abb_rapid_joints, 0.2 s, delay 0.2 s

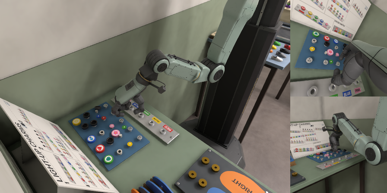R joints 18 9 112 -10 -86 14, 585 -181 881, -1 1 -100, 82 -57 -1, 22, tips 22 26 129, 23 83 131, 8 52 90, -13 48 80. Torso joints 649. Camera 1038 282 1535, -58 -48 -65, -65 76 1
MoveAbsJ [18.1,9.4,111.7,-9.8,-85.9,14.1], vmax, fine, tool0;
g_MoveTo 22.3;
Set_thumb [22.3,26.4,129.0];
Set_index [22.8,83.1,130.8];
Set_middle [7.9,52.4,90.0];
Set_ring [-13.3,48.4,79.7];
Set_torso [648.8];

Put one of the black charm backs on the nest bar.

MoveAbsJ [12.0,18.1,96.0,-18.4,-82.0,28.7], vmax, fine, tool0;
g_MoveTo 18.8;
Set_thumb [22.6,29.8,128.2];
Set_index [22.9,83.0,130.1];
Set_middle [7.8,52.4,88.4];
Set_ring [-13.5,48.5,79.5];
